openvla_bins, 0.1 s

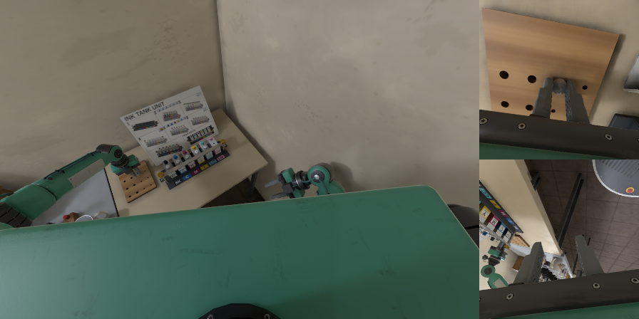R 131 130 664, -67 39 63, 48 87 -2, 44. L -560 74 869, 0 50 87, 83 -49 28, 17. Base. Head -6 61. Camera 826, 0 -49 -87

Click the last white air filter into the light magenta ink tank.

128 128 128 128 128 128 101 130 121 119 128 128 128 0 128 128 128 128 128
